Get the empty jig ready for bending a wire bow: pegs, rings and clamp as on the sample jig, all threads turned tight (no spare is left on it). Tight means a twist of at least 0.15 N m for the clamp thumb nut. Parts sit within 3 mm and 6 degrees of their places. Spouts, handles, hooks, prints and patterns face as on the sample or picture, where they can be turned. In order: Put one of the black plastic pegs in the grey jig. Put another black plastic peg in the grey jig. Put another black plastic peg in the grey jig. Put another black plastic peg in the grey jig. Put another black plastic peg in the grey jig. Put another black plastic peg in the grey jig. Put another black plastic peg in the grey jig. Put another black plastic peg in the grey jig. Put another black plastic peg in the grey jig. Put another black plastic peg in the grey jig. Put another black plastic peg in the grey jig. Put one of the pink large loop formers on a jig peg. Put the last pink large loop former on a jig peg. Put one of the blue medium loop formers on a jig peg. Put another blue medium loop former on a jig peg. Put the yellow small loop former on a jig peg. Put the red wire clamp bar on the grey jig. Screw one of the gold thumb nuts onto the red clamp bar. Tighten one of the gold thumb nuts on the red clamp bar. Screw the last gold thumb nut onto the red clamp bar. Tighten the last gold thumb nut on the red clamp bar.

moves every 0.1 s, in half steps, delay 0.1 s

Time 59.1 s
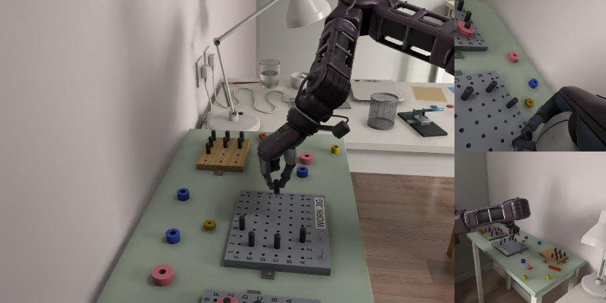C528 R523613423500600500403500476001t514529604i514548605m506538553r492535547l482535543e565547487

R522544449
R511544476
R503530494
hold
hold
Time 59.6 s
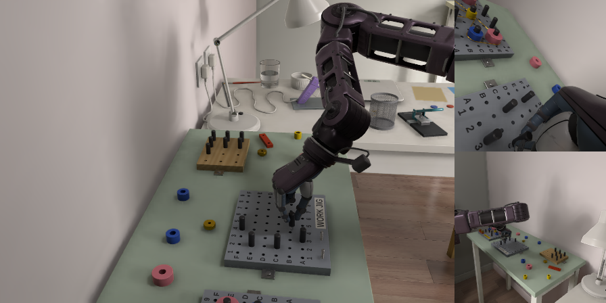C528 R527622414500600500403500476001t514529604i514548605m506538553r492535547l482535543e560554482

hold
R500500498
R496502499e497494494
R496504499
R498506498
R500508498
